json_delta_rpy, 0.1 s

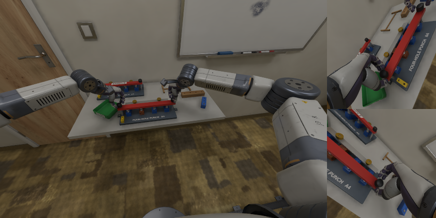R 648 -155 99, -1 0 -100, 99 15 -1, 35, tips 15 22 124, 24 72 125, 6 72 125, -10 40 66, -21 39 60. L 647 161 99, 0 0 -100, -85 53 0, 34, tips 15 -22 124, 23 -71 125, 6 -72 125, -10 -41 66, -21 -39 59. Base. Head -9 44. Camera 131 -13 517, 72 -12 -69, -16 -99 0

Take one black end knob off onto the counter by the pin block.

{"right": {"position": {"x": 0.3, "y": -0.3, "z": 0.0}, "rotation": {"roll": 0.0, "pitch": 0.0, "yaw": -8.4}}, "left": {"position": {"x": -0.3, "y": -0.1, "z": 0.5}, "rotation": {"roll": 0.3, "pitch": -0.1, "yaw": -8.6}}}
